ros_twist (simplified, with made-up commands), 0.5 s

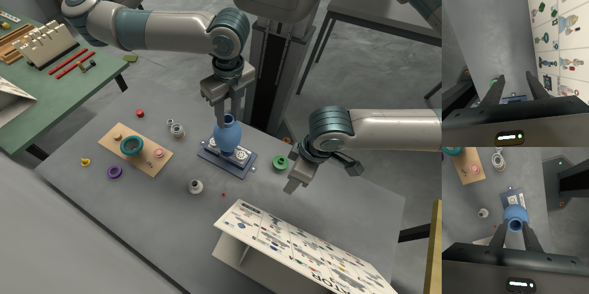R 432 60 222, 0 0 -100, -93 37 0, 39. L 459 303 121, 0 0 -100, 100 0 0, 60. Base. Camera 767 260 713, -43 -29 -86, -53 85 -2

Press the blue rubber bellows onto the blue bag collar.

right_twist: {linear: {x: -0.001, y: 0.000, z: -0.021}, angular: {x: 0.00, y: 0.00, z: 0.00}}
right_gripper: {position: 0.029}
left_twist: {linear: {x: 0.000, y: 0.000, z: 0.000}, angular: {x: 0.00, y: 0.00, z: 0.00}}
left_gripper: {position: 0.060}
cmd_vel: {linear: {x: 0.000, y: 0.000}, angular: {z: 0.000}}
